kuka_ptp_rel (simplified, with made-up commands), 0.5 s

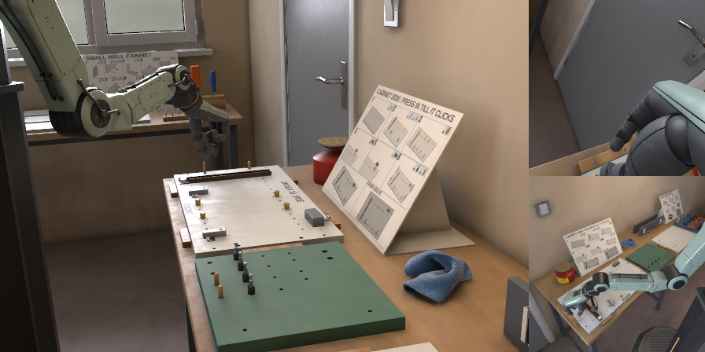R joints -99 19 82 -9 -60 14, -11 641 54, 0 7 -100, 6 100 7, 7, tips 19 37 149, 21 75 150, 8 52 89, -13 49 79. Torso joints 733. Base. Camera 1021 -616 457, -54 79 -28, 83 55 -4

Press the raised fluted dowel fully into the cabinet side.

PTP_REL {A1 -0.09, A2 0.12, A3 -1.47, A4 -0.19, A5 1.31, A6 0.36}
GRIP(7.9)
